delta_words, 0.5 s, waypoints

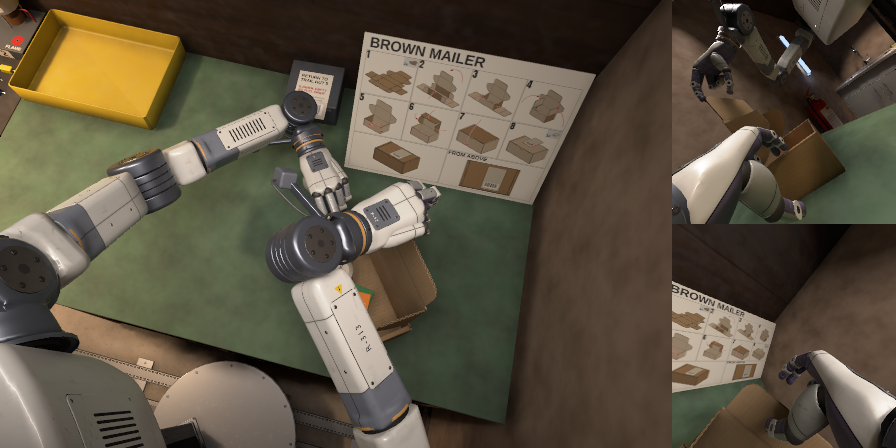R 106 687 255, 32 93 19, 80 -37 47, 56, tips 15 11 124, 24 82 126, 6 82 125, -10 40 66, -21 39 60. L -7 919 328, 24 74 -62, -28 67 69, 74, tips 15 -2 124, 24 -91 126, 6 -91 126, -10 -41 66, -22 -39 59. Base. Camera 1871, 1 94 33, 100 -1 0

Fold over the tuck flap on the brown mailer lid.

R right 2 down 28 tipaway 1 tipright 2 open 1t500500500i500500500m500500500r500500500l501500500 L right 2 down 12 near 4 ccw 1 open 1t500500500i500500500m500500500r500500500l501501500 B500500500
